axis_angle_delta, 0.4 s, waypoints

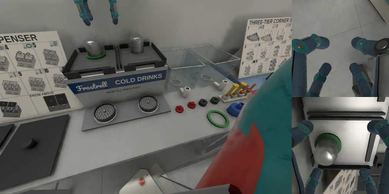R 537 -197 1042, 1 0 -100, -35 94 0, 95, tips 0 -55 123, 55 0 123, 0 54 123, -54 0 123. L 272 428 943, 1 0 -100, 0 -100 0, 45, tips 0 30 123, 29 0 123, 0 -29 123, -29 0 123. Base. Head -40 47. Camera 137 -51 1097, 52 -44 -73, -64 -77 0

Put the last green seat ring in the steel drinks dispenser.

right position: -12.6 -10.5 0.7; rotation: 0.30 0.41 -0.86 1.5; gripper: 9.6; thumb: 0.0 0.0 0.0; index: 0.1 0.0 0.0; middle: 0.0 0.0 0.0; ring: 0.0 0.0 0.0
left position: 0.0 0.0 0.0; gripper: 4.6; index: 0.1 0.0 0.0; middle: 0.0 -0.1 0.0; ring: -0.1 0.0 0.0
base: 0.0 0.0 0.0
